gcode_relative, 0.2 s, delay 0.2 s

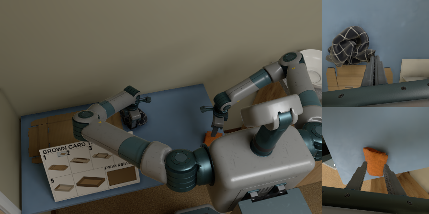R 453 -90 114, 0 0 -100, 93 -36 0, 46. L 599 313 87, -1 1 -100, -99 -16 1, 1. Base. Camera -306 437 1550, 55 -17 -82, -24 -97 4

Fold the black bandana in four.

T2 G91 G1 X-2.0 Y-6.7 Z13.6 A0.0 B-0.1 C0.5 S0.1
